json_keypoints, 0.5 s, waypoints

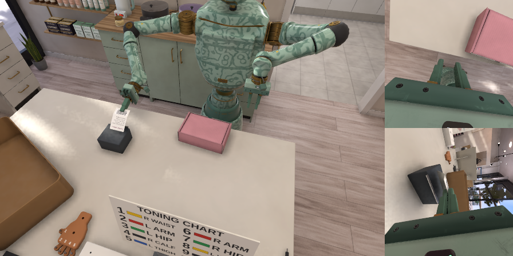R 598 -415 140, 97 -1 -25, 25 0 97, 0. L 435 193 182, 26 0 -97, 0 -100 0, 26. Base. Camera 1275 154 938, -63 -19 -76, -29 96 -1
{"right": {"points": [481.4, -413.1, 169.6, 595.1, -414.6, 130.1, 600.1, -414.7, 149.5]}, "left": {"points": [404.4, 193.2, 298.3, 435.1, 169.9, 182.4, 435.0, 215.6, 182.2]}, "base": [0.0, 0.0, 0.000]}

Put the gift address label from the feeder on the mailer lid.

{"right": {"points": [451.2, -281.2, 218.2, 563.9, -282.5, 175.9, 569.4, -282.6, 195.1]}, "left": {"points": [420.5, 189.7, 301.7, 449.6, 161.8, 186.4, 449.5, 207.5, 184.4]}}
